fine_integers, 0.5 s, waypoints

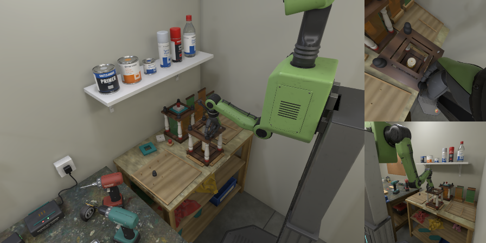R 453 -178 237, 14 53 -84, -20 -82 -54, 21, tips 14 29 124, 24 63 125, 6 67 126, -10 43 56. Base. Camera -13 730 1067, 47 -66 -58, -84 -55 -5
45253,-17793,23729,-25507,3109,-1023,2098,1425,2872,12447,2363,6273,12483,627,6667,12563,-993,4264,5563,0,0,0

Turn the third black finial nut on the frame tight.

44933,-17438,23713,-21053,15289,-4765,598,1774,5090,11729,2272,5606,12306,570,5655,12133,-988,4140,5694,-3,0,-4
